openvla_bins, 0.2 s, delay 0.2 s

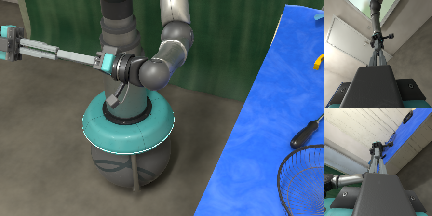R -259 -131 1051, 93 23 -28, -16 95 26, 6. L -230 -124 1042, -94 -22 28, 26 11 96, 6. Camera 823, -2 -73 -68

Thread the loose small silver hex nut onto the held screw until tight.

128 127 128 129 130 127 0 128 128 128 128 128 128 1
